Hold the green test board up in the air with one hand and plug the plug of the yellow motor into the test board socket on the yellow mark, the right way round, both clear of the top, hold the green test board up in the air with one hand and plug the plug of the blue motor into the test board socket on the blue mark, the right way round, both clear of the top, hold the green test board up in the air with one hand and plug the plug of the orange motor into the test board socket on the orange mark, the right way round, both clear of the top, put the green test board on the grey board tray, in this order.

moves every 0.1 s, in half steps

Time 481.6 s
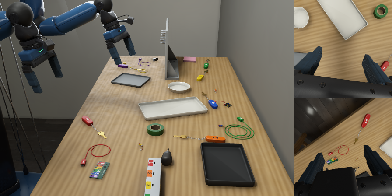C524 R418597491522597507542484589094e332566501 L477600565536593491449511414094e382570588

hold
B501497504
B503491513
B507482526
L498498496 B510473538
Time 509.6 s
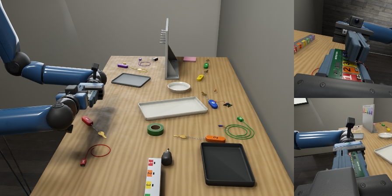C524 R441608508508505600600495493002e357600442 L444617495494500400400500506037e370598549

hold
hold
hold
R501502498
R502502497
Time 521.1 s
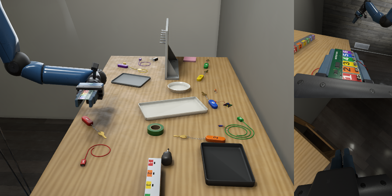C524 R400604307534588466428501431007e356587395 L444617495494500400400500506037e370598549

R461498482490522497500
R483500493494512498500
hold
hold
hold
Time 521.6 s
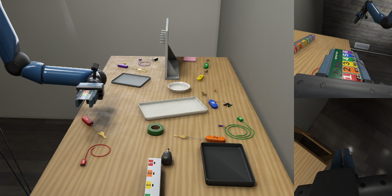C524 R398604306533587462424500435007e356588396 L444617495494500400400500506037e370598549

hold
hold
hold
hold
hold
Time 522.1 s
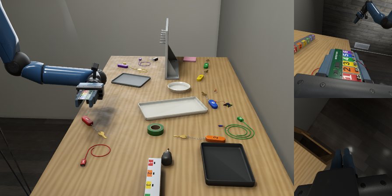C524 R398604306533587462424500435007e356588396 L444617495494500400400500506037e370598549

B501501502
B504503506
B508507511
B512511517
R505498504 B516514523
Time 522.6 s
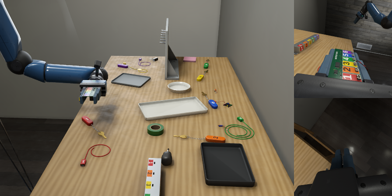C524 R410604312534587464427500431007e362588400 L448616503498500400400500502037e371598553

B519517528
B522520533
B526523537
B529526541
B531528546
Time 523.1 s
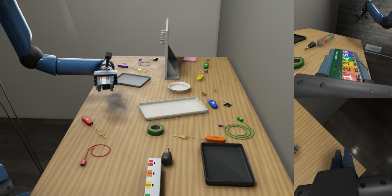C524 R449605338539587469438500422007e388588417 L460617533512500401401500488037e377598570

B533530550
B535532552
B536534553
B537534555
B538535557
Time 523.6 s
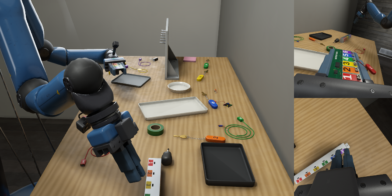C524 R504604391545587478457500410007e429588457 L470617583534500406406500466037e380598603

B538535557
B538535556
B537535555
B536534554
B535532552
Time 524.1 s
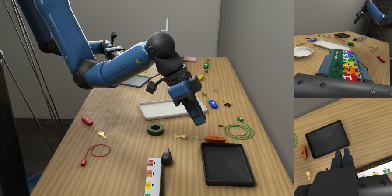C524 R539604445548587487475500403007e450588491 L469617627552500414414500448037e378598626

B533530549
B531528545
B529525542
B526523538
B522520533
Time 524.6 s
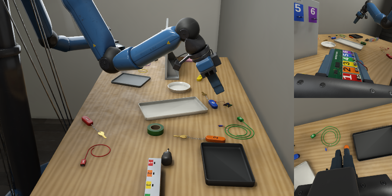C524 R561604495550587495491500400007e466588527 L462617663565500424424500435037e372598648

B519517528
B516513523
B512510517
B508507511
hold
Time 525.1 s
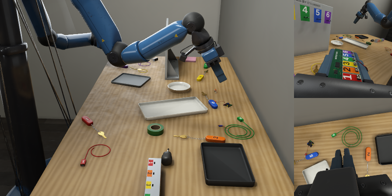C524 R567604517550587499498499400007e472588545 L457617678570500429429500430037e367598658

hold
hold
hold
hold
hold
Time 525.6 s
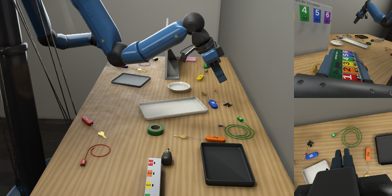C524 R567604516550587499498500400007e472588545 L457617677570500429429500430037e367598658

hold
hold
hold
R498512498500500500505
R498526500
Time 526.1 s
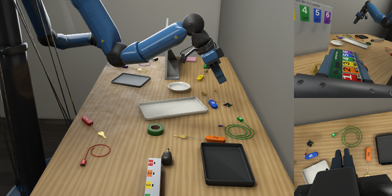C524 R567606516550587499498500400008e471588545 L457617677570500429429500430037e367598658

R498546500
R496564500500502500500
R494584499
R496592498500502500500
R494586499
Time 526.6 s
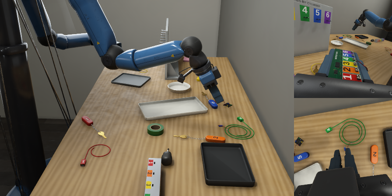C524 R566627516550587498497500400012e466592548 L457617677570500429429500430037e367598658

R494572499
R496552498500502498500
R498532500
R498516500
hold
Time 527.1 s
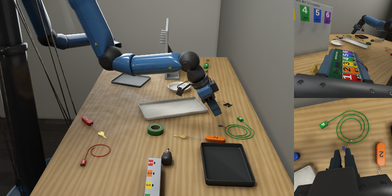C524 R565638516550586498496500400012e463593549 L457617677570500429429500430037e367598658

hold
hold
hold
R506504499501498506503
R512510501501498510500
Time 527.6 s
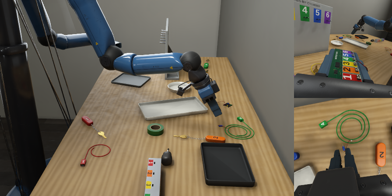C524 R566638516548588498497500400012e464593548 L457617677570500429429500430037e367598658

R522520500500496514500
R526530499500494518497
R526528501500494516500
R522526502500496514500
R514520500501498510500
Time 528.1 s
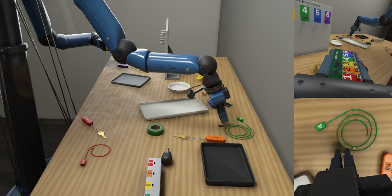C524 R573646516535594500501500400010e477585545 L457617677570500429429500430037e367598658

R506512499500498504500
hold
R500500500
hold
hold
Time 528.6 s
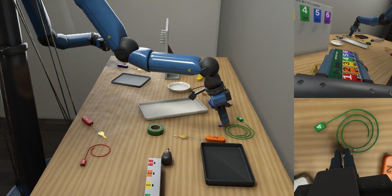C524 R573647516534594500502500400010e479583544 L457617677570500429429500430037e367598658

R500502500
R500506500
R500508500
R500510500
R500510500
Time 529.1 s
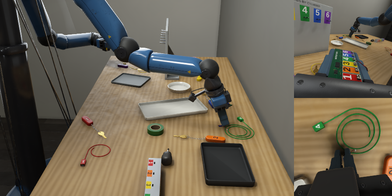C524 R573649516534594500502500400010e479583544 L457617677570500429429500430037e367598658

R500508500
R500506498
hold
R500500500
R500500500500500500496
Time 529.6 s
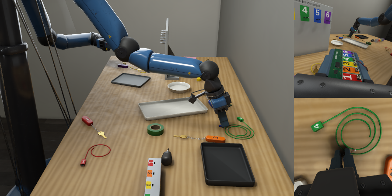C524 R573651516534594500502500400010e480583544 L457617677570500429429500430037e367598658

hold
hold
hold
hold
hold
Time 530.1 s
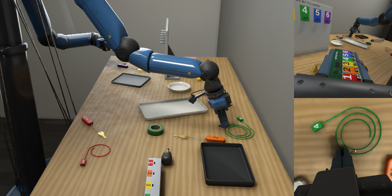C524 R573651516534594500502500400006e480583544 L457617677570500429429500430037e367598658

hold
hold
hold
hold
hold
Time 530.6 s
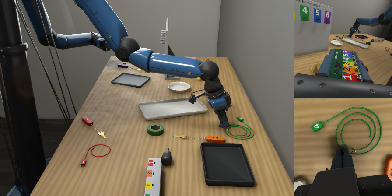C524 R573651516534594500502500400006e480583544 L457617677570500429429500430037e367598658

R500494500
R498490500
R494484501500504500500
R490478501500508500500
R480476500500516502500
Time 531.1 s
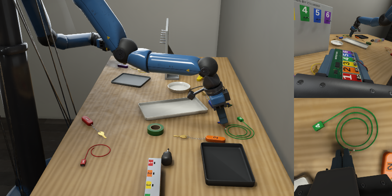C524 R572647516534594499497500400006e478584545 L457617677570500429429500430037e367598658

R470478499500526502500
R460488500500538500500
R454496501500544500500
R456504501500542500500
R462508500500536500500
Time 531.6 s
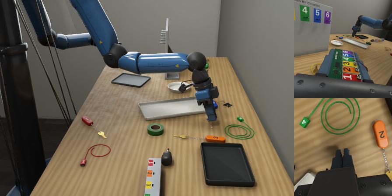C524 R560645516531594487462500408006e468591550 L457617677570500429429500430037e367598658

R474510499500526500500
R484506498500518500500
R492502499
R498500500500502500500
hold
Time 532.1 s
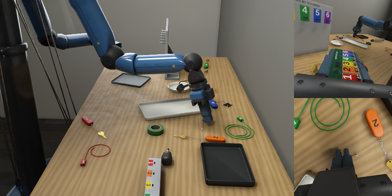C524 R557646516530594483451500413006e464593551 L457617677570500429429500430037e367598658

hold
hold
hold
hold
hold
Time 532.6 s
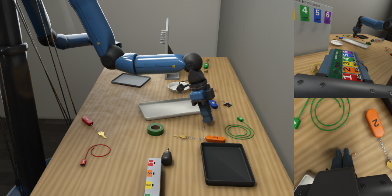C524 R557646516530594484452500413006e464593551 L457617677570500429429500430037e367598658

hold
hold
hold
hold
R500502502
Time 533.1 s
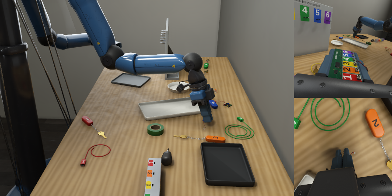C524 R557646516530594484452500413006e464593551 L457617677570500429429500430037e367598658

R500504502
R498506502
R498508504
R501510506
R501512506
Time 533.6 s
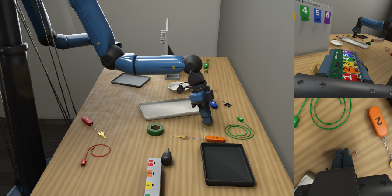C524 R557648517530594484451500413006e464593552 L457617677570500429429500430037e367598658

R500512504
R498510504
R498506504
R500504502500500498510
R500502500500500498505
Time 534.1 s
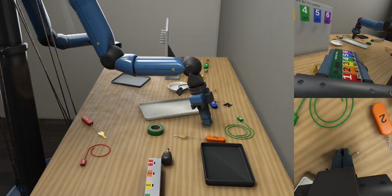C524 R557651518530594483452500413006e464593552 L457617677570500429429500430037e367598658

R498500500500500500500
hold
hold
hold
hold
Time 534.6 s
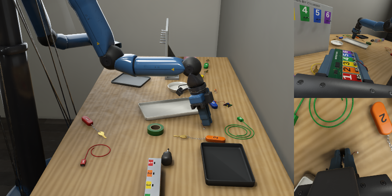C524 R557651518530594483452500413011e464593552 L457617677570500429429500430037e367598658

hold
R500494500
R500488500500500500503
R498482502500494502500
R497476506500486504500
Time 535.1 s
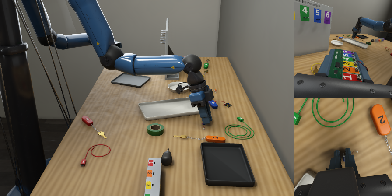C524 R557648518530594485455500411014e464593552 L457617677570500429429500430037e367598658

R491470513501474506496
R486470520499462508500
R483472528499446508500
R482472534501436510500
R480474534501432508500
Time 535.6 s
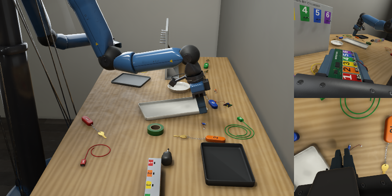C524 R553640525527596498500497400008e462594552 L457617677570500429429500430037e367598658

R480476534501432506500
R479480532503438506500
R483484526502448504500
R488488517502462502500
R493492513502476500500
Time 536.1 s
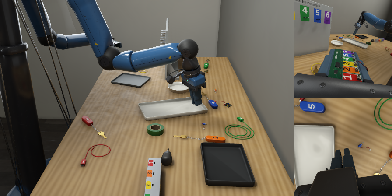C524 R548635532522597511547499412008e462594552 L457617677570500429429500430037e367598658

R497496506502488500500
hold
hold
hold
R505502489499500494500
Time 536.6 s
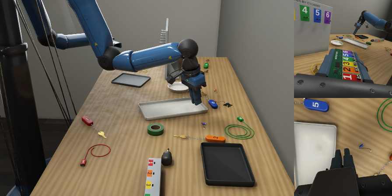C524 R548635533522597512550500413008e462594552 L457617677570500429429500430037e367598658

R508504479501500488500
R512510464502500480500
R519514450501500472500
R520524441501500470500
R520530441501500472500
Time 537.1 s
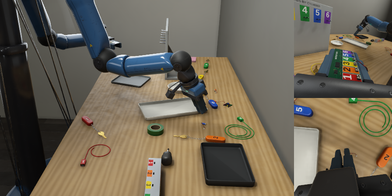C524 R553640520543589514549490413008e457595549 L457617677570500429429500430037e367598658

R515534450502500480500
R512534462501500490500
R508526477
R505516487
R501508494500502498500
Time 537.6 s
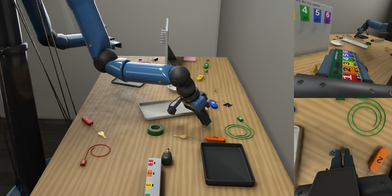C524 R555647513549586514548487413008e458594546 L457617677570500429429500430037e367598658

R500502498
hold
hold
R498502500500498500500
R498506500500498498500
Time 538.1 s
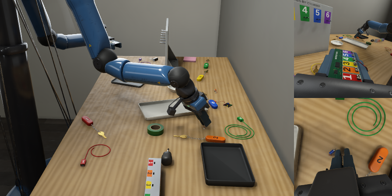C524 R555647513550586515548487414008e458594546 L457617677570500429429500430037e367598658

R498510500498498498500
R498510500498498498500
R498510500500498498500
R498508498
R500504498
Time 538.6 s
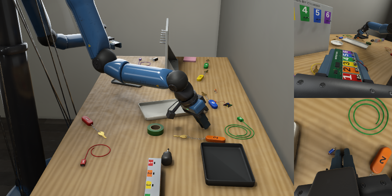C524 R555650513551585515549485414008e457595546 L457617677570500429429500430037e367598658

R502502500
hold
R500500500
hold
hold
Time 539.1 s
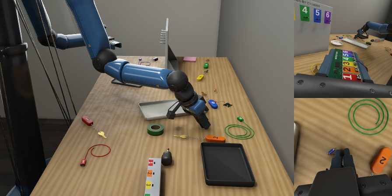C524 R555650513551585515549485414008e457595546 L457617677570500429429500430037e367598658

hold
R500502500500500500492
hold
hold
hold
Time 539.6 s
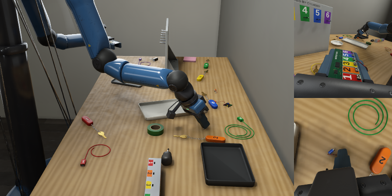C524 R555650513551585515549485414000e457595546 L457617677570500429429500430037e367598658

hold
hold
R498502500
R498500500502500504510
R500496498505500511509
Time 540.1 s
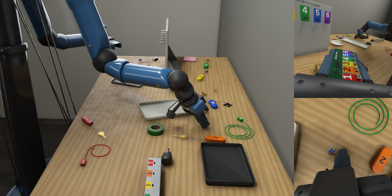C524 R555650513549586516550487414000e457595546 L457617677570500429429500430037e367598658

R500492498506500519500
R500492498508500521500
R500494500508502519500
R500496500503502512500
R500498500500500504500
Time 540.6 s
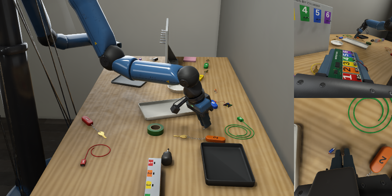C524 R555648512536591520550499413008e465591542 L457617677570500429429500430037e367598658

hold
hold
hold
hold
R500500498
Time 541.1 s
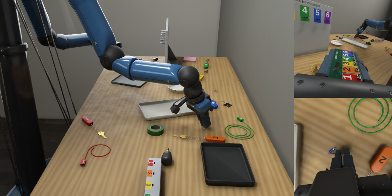C524 R555648512536591520550499413008e465590542 L457617677570500429429500430037e367598658

hold
hold
hold
R500502500500500502500
R500506502
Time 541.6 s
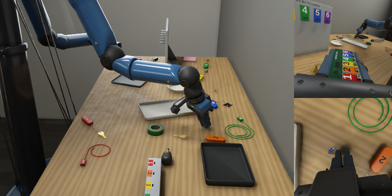C524 R555649512535592520550500413008e466590541 L457617677570500429429500430037e367598658

R502508502500500502500
R502510500
R500506500
R498504500
R500502500
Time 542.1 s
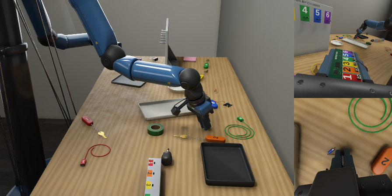C524 R555651512534592520550500413008e466590541 L457617677570500429429500430037e367598658

hold
hold
R500500500500502502492
hold
R500500500500500500500
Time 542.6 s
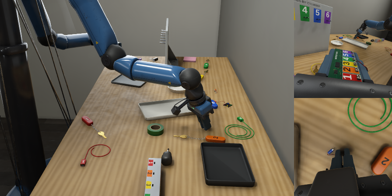C524 R555651512534592520549501413008e467590541 L457617677570500429429500430037e367598658

hold
hold
hold
hold
hold
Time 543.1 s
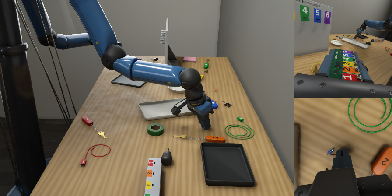C524 R555651512534592520549500413003e467590541 L457617677570500429429500430037e367598658

R498496500
R498492502504502502500
R499484506513508505500
R497478508519512506500
R494470515525520509500
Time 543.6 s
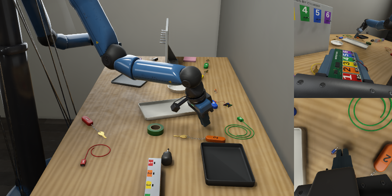C524 R554646515532590529540515409003e467589540 L457617677570500429429500430037e367598658

R492464521529528511500
R491462525533532510500
R489462527535534508500
R489466523531532505500
R492472519525526503500
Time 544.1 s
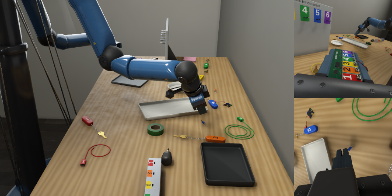C524 R551637520536583543512541410003e464590540 L457617677570500428428500430037e367598658

R496480515516518502500
R497488508510512501500
R498494504
hold
hold
